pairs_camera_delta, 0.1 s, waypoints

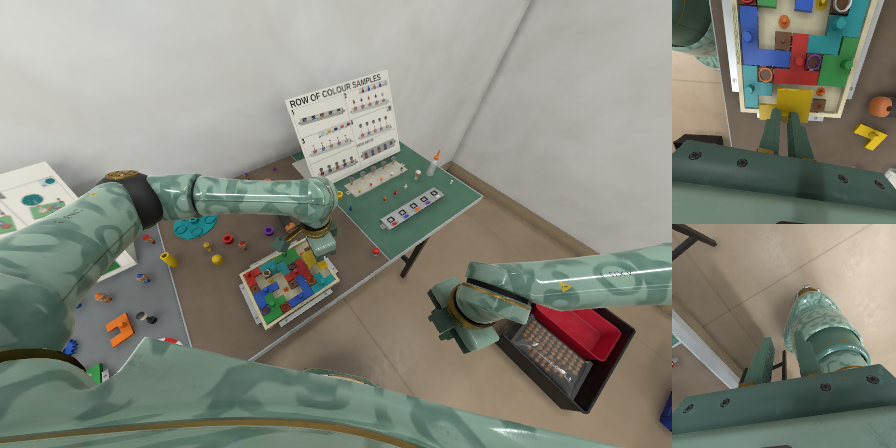R 218 214 470, 1 60 80, 33 75 -57, 28. L -46 78 579, -2 60 80, -44 -73 53, 11. Base. Camera 584, 0 -60 -80

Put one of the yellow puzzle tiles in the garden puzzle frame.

R: position x=+0 y=+0 z=+0 rotation rx=+0.0 ry=+0.4 rz=-0.1 | L: position x=+4 y=+15 z=+11 rotation rx=-0.4 ry=+0.1 rz=-0.7 grip=-11 | base forward=+0 left=+0 turn_left=+0.0
